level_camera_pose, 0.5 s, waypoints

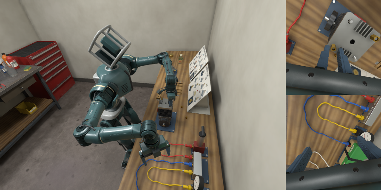R 4 683 355, 11 99 -4, 94 -9 32, 110. L 131 750 795, 0 100 0, -5 0 100, 20. Base. Camera 992, -6 63 77, 100 9 0
R501671339511599496594491532110 L533687449500600500495500600020 B500500500

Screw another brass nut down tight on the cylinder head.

L533689449500600500426500567020
